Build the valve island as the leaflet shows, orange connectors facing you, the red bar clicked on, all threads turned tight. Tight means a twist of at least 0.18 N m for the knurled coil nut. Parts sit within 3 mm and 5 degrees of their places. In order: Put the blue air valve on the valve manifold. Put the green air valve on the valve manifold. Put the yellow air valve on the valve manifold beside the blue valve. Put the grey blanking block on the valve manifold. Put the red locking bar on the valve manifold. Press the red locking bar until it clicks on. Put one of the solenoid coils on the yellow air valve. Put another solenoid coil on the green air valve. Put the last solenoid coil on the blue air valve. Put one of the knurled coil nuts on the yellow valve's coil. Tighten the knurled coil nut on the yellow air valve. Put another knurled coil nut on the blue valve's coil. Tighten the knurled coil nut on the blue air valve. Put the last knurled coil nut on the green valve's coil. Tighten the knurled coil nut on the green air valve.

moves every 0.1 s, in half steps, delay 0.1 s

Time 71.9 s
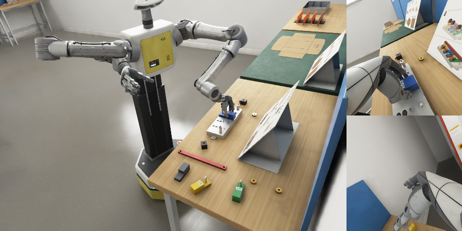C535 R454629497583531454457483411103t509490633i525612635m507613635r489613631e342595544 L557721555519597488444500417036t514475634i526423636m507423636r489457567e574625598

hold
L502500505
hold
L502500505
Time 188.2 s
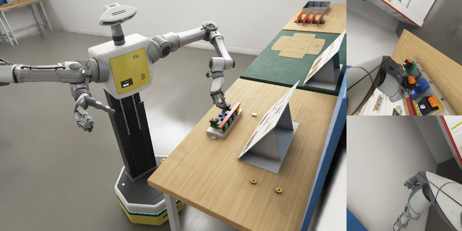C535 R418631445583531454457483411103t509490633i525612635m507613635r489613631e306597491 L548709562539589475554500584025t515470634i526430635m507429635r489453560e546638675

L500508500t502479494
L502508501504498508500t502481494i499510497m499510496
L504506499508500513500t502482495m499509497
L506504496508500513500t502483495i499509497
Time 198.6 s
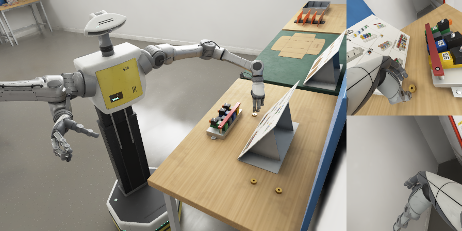C535 R410631410583531454458483411103t509490633i525612635m507613635r489613631e297596456 L597724565499600500509500600040t514477634i526421636m507421636r489457571e536655638

L497536501
L497518501
hold
hold
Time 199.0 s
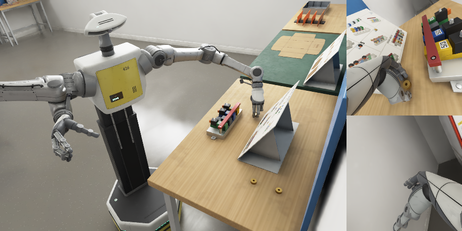C535 R410631410583531454458483411103t509490633i525612635m507613635r489613631e297596456 L597732565500600500510500600040t514477634i526421636m507421636r489457571e536661636

hold
L497502501
L497506501500498500500
L496510499
L496508499
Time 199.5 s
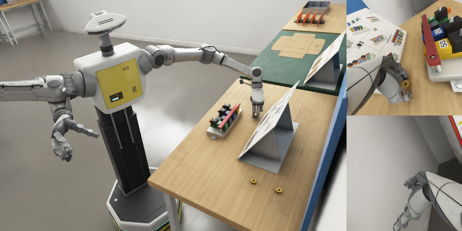C535 R410631410583531454458483411103t509490633i525612635m507613635r489613631e297596456 L597733565500600501509499600040t514477634i526421636m507421636r489457571e536661636

L497506501
L497498501
hold
hold
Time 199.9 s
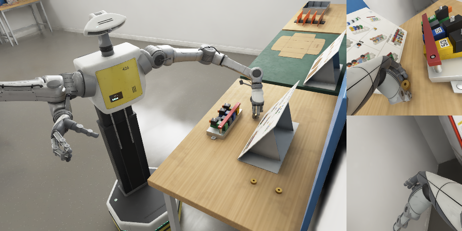C535 R410631410584531454458483411103t509490633i525612635m507613635r489613631e297596456 L597734565500600500509500600040t514477634i525422635m507421635r489457571e536662636

Li500499500
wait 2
L499498502t501497500i500503500m500503500
L499496502498500499500t501493500i500507500m500507500
Lt502491500i500510500m500510500
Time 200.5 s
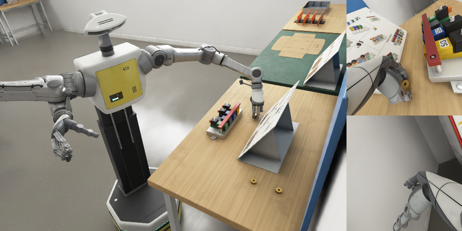C535 R410631410583531454458483411103t509490633i525612635m507613635r489613631e297596456 L597734565500600500509500600039t514477634i526422635m507422635r489457571e536661636

Lt501494500i500505500m500505500
L497498501i500505500m500505500
Lt500497500
Lt500499500i500501500m500501500
Lt501485496i499507498m499507497r500500499
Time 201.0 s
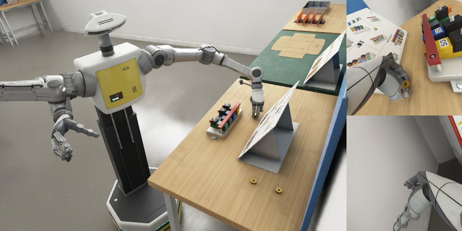C535 R410631410583531454458483411103t509490633i525612635m507613635r489613631e297596456 L597734565500600500509500600021t515469634i526432636m507431636r489457571e535662636

L497494501t503472490i498514495m499513494r500500497
L498478499t503472489i498515495m499514494
L498456499t502475491m500514494r500500497
L491426501t502478492i497514496m500513495r500500497
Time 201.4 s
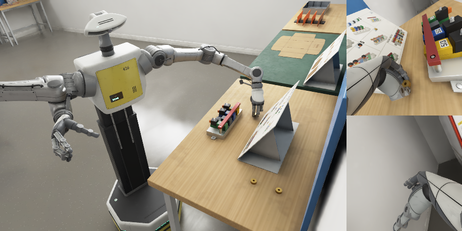C535 R410631410583531454458483411103t509490633i525612635m507613635r489613631e297596456 L597732565500600500509500600017t516465633i526433635m506432635r489457568e535661636

L484404505t501481493i497512496m500511495r500500497
L463398508t501484495i498509497m499509497r500499497
L443404512t500487496i499507497m499507497r500499497e478420545
L420422517t500489497i499506498m500506498r500499497e465430553
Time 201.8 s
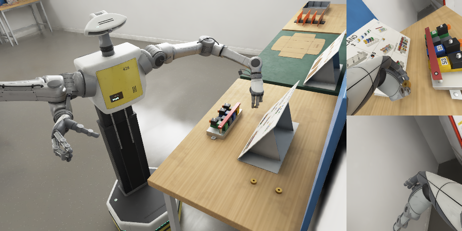C535 R410631410584531454458483411103t509490633i525612635m507613635r489613631e297597456 L592713566501600500509500600017t516467634i526433635m507433635r489456564e533643645

L404440520t500490497m500505498r500499497e451448562
L395462523t500489497e442472563
L390482524t500488497m500506498r500499499
L395506523501498504500t500487496i499507498r500498499
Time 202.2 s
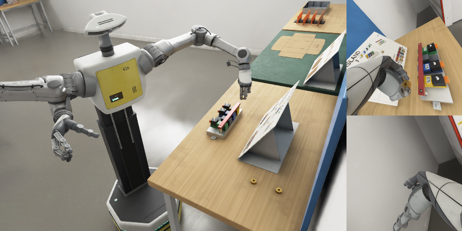C535 R410631410584531454458483411103t509490633i525612635m507613635r489613631e297597456 L576702569501600500509500600018t516467634i526433635m507433635r489455561e524636655

L406530522t500486496e445538544
L438540515499500502500t500487496e461548529
L472540507t500487496m499507497e484536509
L493526502t500487496e497514501
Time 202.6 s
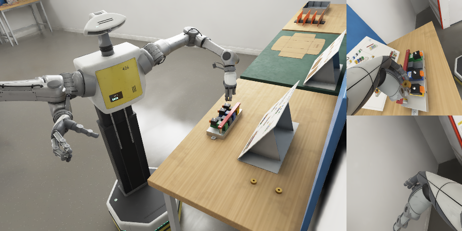C535 R410631410584531454458483411103t509490633i525612635m507613635r489613631e298596455 L558707573501600500508500600018t516467634i526433635m507433635r489453560e513640664

L497510501t500488496e501510498
L497500501t500487496e500502500
Lt500486496i498508498
Lt500483495i498509497m500508497
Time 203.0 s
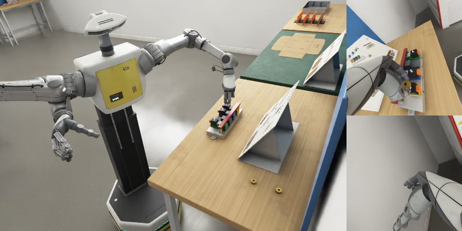C535 R410631410583531454458483411103t509490633i525612635m507613635r489613631e297596455 L557710573500600500508500600018t516467634i526433635m506433635r489453560e513642664

Lt501483495
Lt500483495
Lt500484495
L499498502t500484495
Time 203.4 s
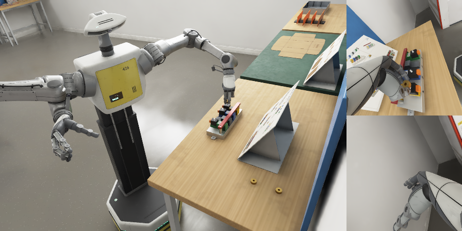C535 R410631410583531454458483411103t509490633i525612635m507613635r489613631e297596455 L557710573500600500508500600017t516467634i526434635m507433635r489453560e513642664

L499498502t500484495
Lt500484495
Lt500484495m500507497
Lt500484495
Lt500484495
L497500501t500484495
L497506501t500484495
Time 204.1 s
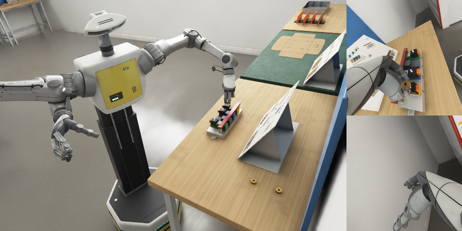C535 R410631410583531454458483411103t509490633i525612635m507613635r489613631e297596455 L557710573500600500508500600017t516467634i526434635m507433635r489453560e513642664

L497510501498500499500t500484495
L497510501t500484495
L497510503t500484495
L497510501t500484495
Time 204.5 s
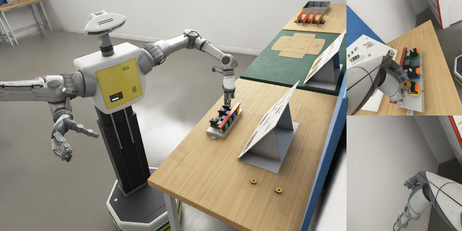C535 R410631410583531454458483411103t509490633i525612635m507613635r489613631e297596455 L557712573500600499508501600017t516467634i526434635m507433635r489453560e513644664

L497508501t499484495
Lt499484495
Lt500483495
Lt500483494m500508497
Lt500482494
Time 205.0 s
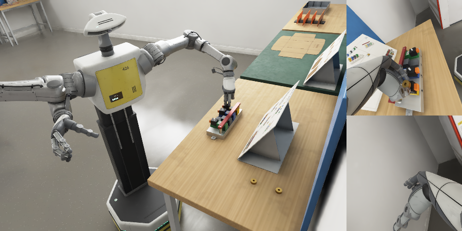C535 R410631410584531454458483411103t509490633i525612635m507613635r489613631e297596455 L557714573500600499508501600017t516467633i526434635m507433635r489453560e513645664

L497500501t499486496i498507498m500506498
L496498499502500501500t499488497i499506498m500505498
L496496499502518501500t499489497
L498498499502556501500t498490498i499505499m500504499
L498498499502588501500t498491498i499504499m500503499
L498498499500600500500t498492498
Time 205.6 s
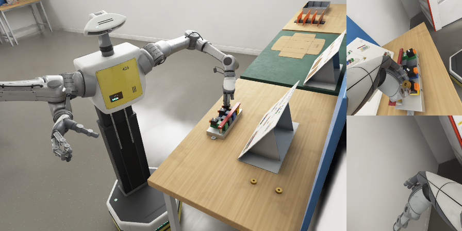C535 R410631410583531454458483411103t509490633i525612635m507613635r489613631e298596455 L557714573500600500525500597018t516468634i526434635m507433635r489453560e516645661

L500498500500602500500t498493498i499503499m500502499e570502431
L500498500500602500500t498495499i499502500m500501500r500501501
L498498499500602500500t498495499r500501503
L498498499503602499500t498495499r500501503e554506430
